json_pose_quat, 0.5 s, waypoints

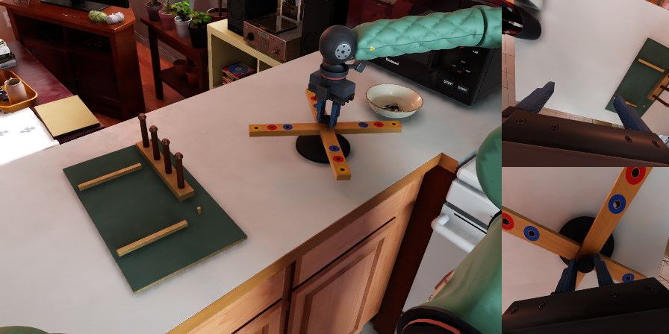R 642 -311 1007, 0 0 -100, -100 -4 0, 30. L 826 523 1244, 0 0 -100, 0 -100 0, 110. Camera 44 547 1655, 56 -55 -62, -69 -73 2
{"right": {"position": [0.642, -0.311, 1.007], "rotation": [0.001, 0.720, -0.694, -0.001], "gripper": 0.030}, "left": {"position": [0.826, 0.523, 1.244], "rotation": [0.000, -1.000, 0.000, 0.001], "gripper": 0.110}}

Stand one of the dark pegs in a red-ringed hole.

{"right": {"rotation": [0.001, 0.566, -0.824, -0.001], "gripper": 0.025}}
